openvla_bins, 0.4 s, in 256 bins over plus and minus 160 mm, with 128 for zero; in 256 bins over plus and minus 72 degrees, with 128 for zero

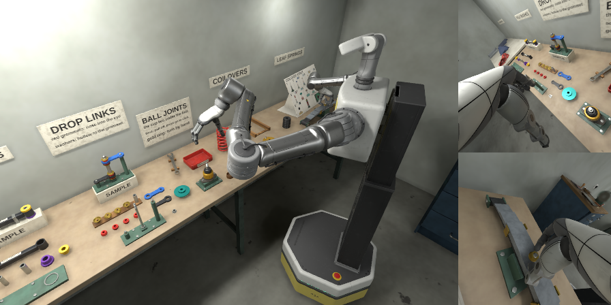R 712 -354 1938, 5 80 60, 98 9 -19, 15, tips 16 29 122, 18 73 123, 7 47 77, -11 43 70. L -88 -72 1140, 5 80 59, 94 -23 24, 104, tips 9 10 133, 25 -112 135, 6 -113 135, -11 -113 131. Base. Camera 987, -5 -80 -60

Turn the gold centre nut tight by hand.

131 127 128 125 69 84 36 128 128 128 128 128 128 128 128 128 128 128 128 128 128 128 128 128 128 255 128 128 128 128 128 128 128 128 128 128 128 128 128 128 128
